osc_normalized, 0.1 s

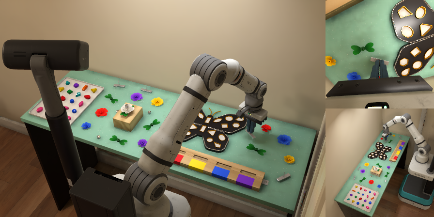R 616 -197 59, 1 -1 -100, 28 96 -1, 3. Base. Camera -612 -449 1267, 66 36 -66, 44 -90 -5

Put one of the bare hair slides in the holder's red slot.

[-0.090, 0.105, 0.025, 0.004, 0.005, 0.070, 0.99, 0.000, 0.000, 0.000]
